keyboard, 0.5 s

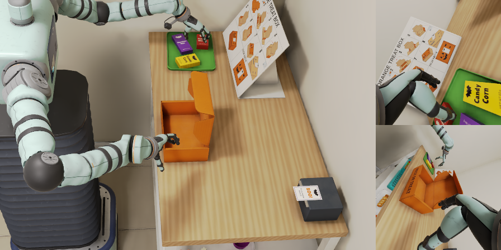R 11 1179 958, 43 90 4, 37 -22 90, 81, tips 12 -10 103, 18 89 104, 4 90 106. L 108 1223 1612, 9 98 20, -98 5 20, 65, tips 13 -1 105, 17 -79 107, 4 -77 105. Base. Camera 2190, 4 73 68, 100 -6 0

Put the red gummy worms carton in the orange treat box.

L> d34 f29 w85 k1 q9 j3 x11 thumb 0 -6 0 index 0 1 2 middle 0 2 0
